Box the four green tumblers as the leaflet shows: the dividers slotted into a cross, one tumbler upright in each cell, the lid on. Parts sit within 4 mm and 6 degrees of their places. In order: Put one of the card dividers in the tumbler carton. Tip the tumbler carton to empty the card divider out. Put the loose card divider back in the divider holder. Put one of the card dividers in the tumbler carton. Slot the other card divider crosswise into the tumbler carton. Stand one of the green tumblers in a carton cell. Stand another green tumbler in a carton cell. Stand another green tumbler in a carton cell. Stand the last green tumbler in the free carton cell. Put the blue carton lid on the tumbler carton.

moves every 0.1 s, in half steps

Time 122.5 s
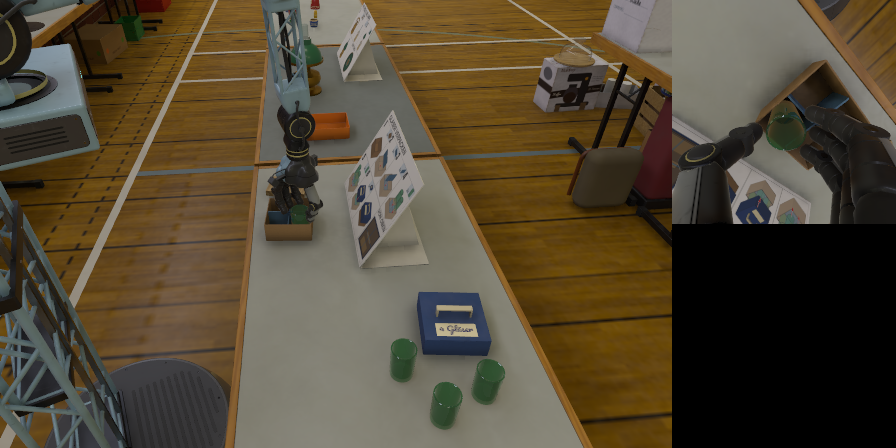C538 R473700522498600502430497571063t500459676i530535677m500545678r470535677e460517510

Ri500508501m500502500
R500496498t500499500i500503500m500498499
R500486498t500496500i500505500m500501499r500504500
R500472498t500493500i500507500m500505500r500507501
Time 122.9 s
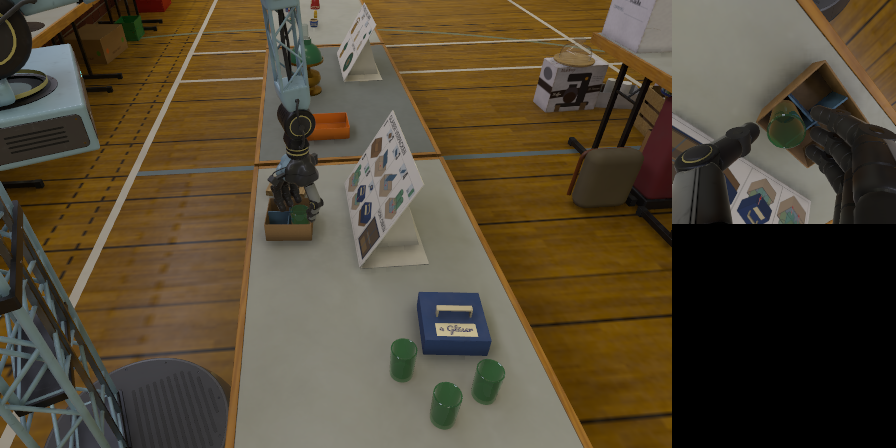C538 R473698522498600502430497571070t500454676i530544678m500547678r470544678e459516510

R504450489500506500500m500505500
R513434474500514500500m500503500
R529446444500518500500m500499500r500502500
R541470420498518502500m500499500
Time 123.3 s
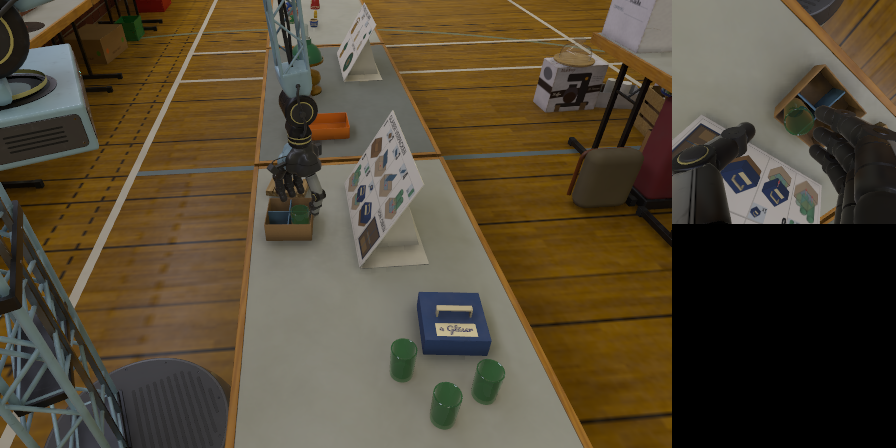C538 R477687514499600502437498578079t500448676i530549678m500550678r470549678e459505503

R548490405498518502500
R551498404500518500500
R549500403500516500500
R549500403500516500500
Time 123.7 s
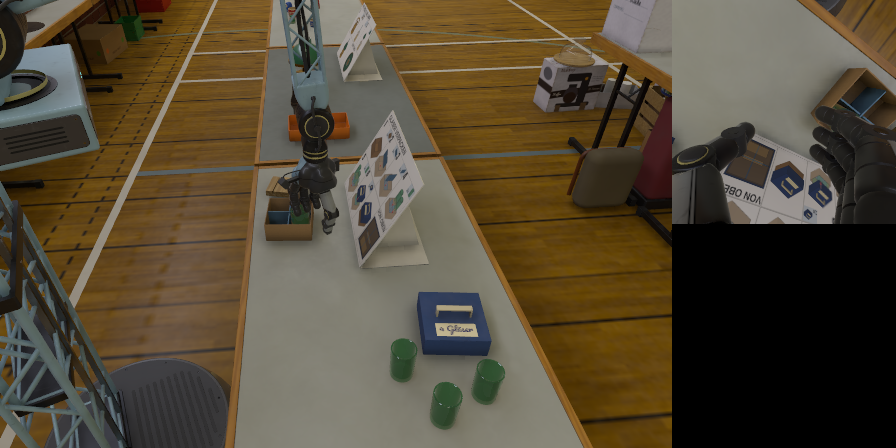C538 R487686496498600501446498584079t500448676i530549678m500550678r470550678e468503487

R548500405500516500500
R548500405498516498500e527504430
R548500405498516498500e522504435
R548500405500518500500e521504433
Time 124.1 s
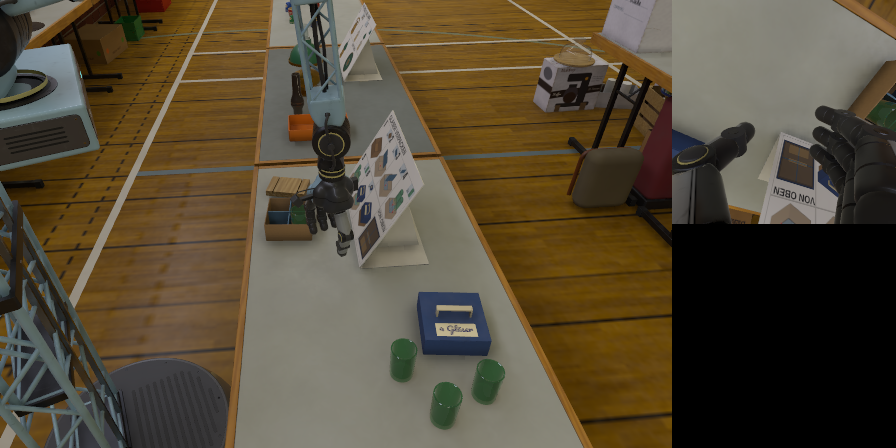C538 R497687475499600501457499590079t500448676i530549678m500550678r470550678e474504471

R548500405500518500500e520504428
R549500403498516500500
R548500405498516500500
R548500405500516500500
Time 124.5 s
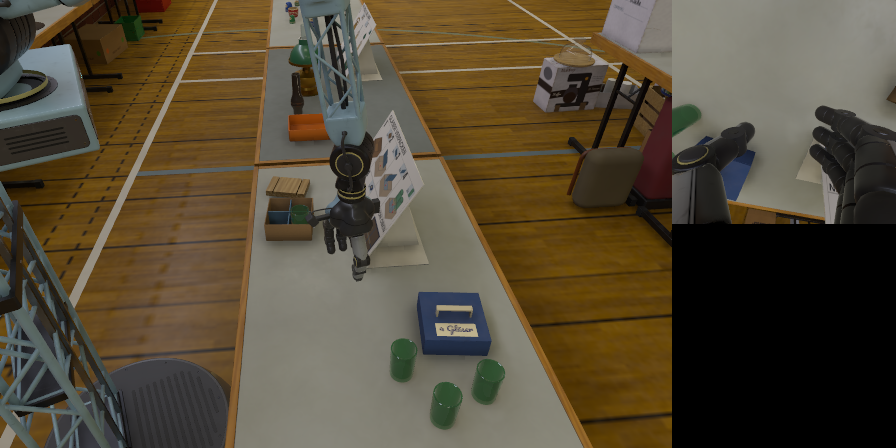C538 R509687453499600501470499595079t500448676i530549678m500550678r470550678e478505456

R550500406500516498500
R549500403498516498500
R548498405498516500500
R548498407500518500500e508516449
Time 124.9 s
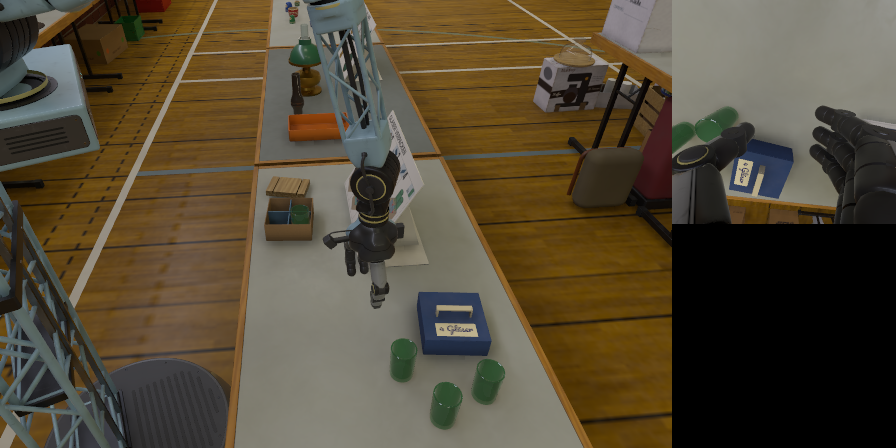C538 R518686435500600500480499598079t500448676i530549678m500550678r470550678e481508441

R548500405500518500500
R548502405498516498500
R545504411498514498500
R542508418500514500500
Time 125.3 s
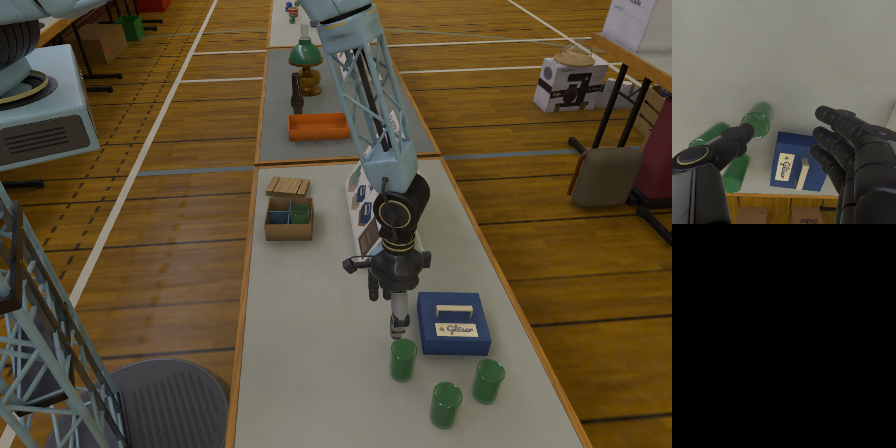C538 R528687415500600500492500600079t500448676i530549678m500550678r470550678e482512431

R533514433500512500500
R526516450498510498500
R516514466498508498500
R510508481
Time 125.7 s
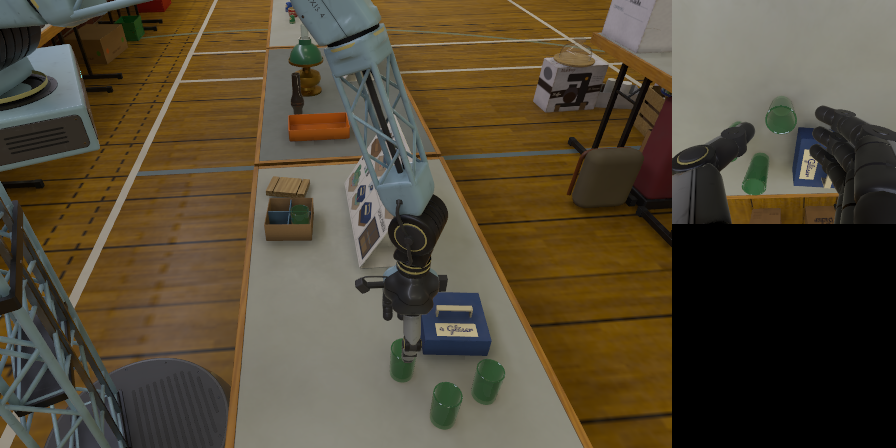C538 R534690403500600500500500600079t500448676i530549678m500550678r470550678e483519424

R504504491
hold
hold
hold
R500512500t500504500i500496500m500496500r500497500
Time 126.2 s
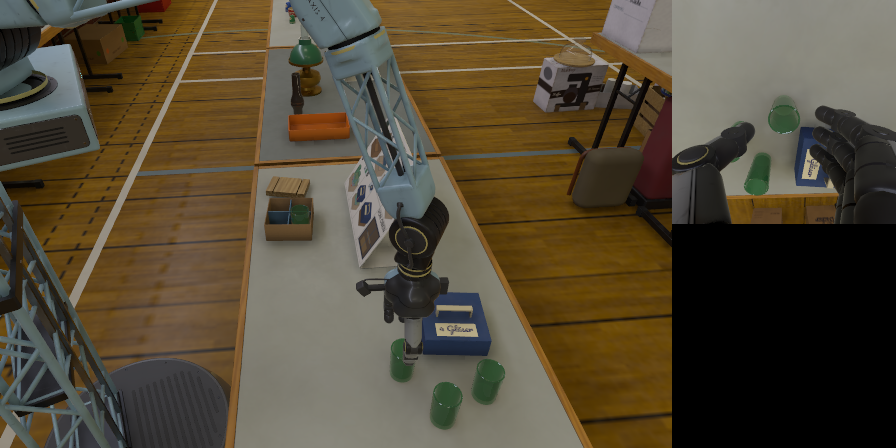C538 R534691402500600500500500600079t500448676i530549678m500550678r470550678e483519423

R500526498t500507500i500493500m500493500r500493500
R499542496t500510500i500490500m500490500r500490500
R501548496500502500500t500512500i500489500m500489500r500488500e509544504
R500540500t500512500i500488500m500488500r500488500e509538508
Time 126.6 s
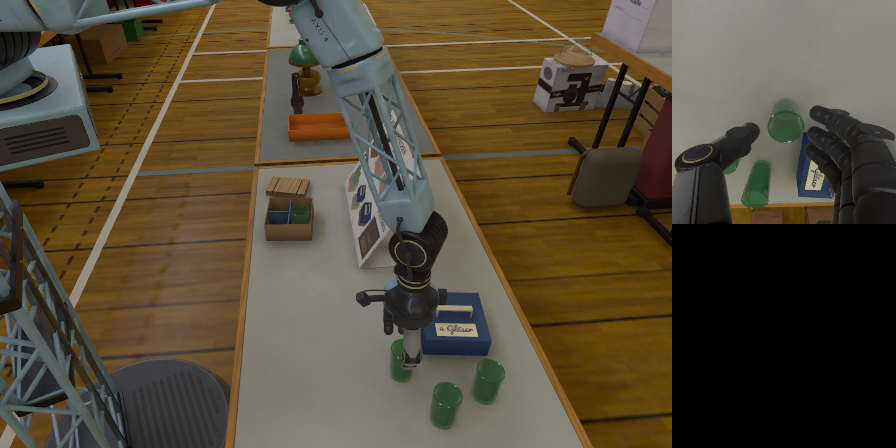C538 R534697401500600500501500600064t500455676i530542678m500543678r470543678e485527423

R500526502t500512500i500488500m500488500r500488500e504522501
Rt500512500i500489500m500501500r500489500e502510500
Rt500501499i500502499m500500499r500500499
Rt500504499i500503500m500496499r500501499
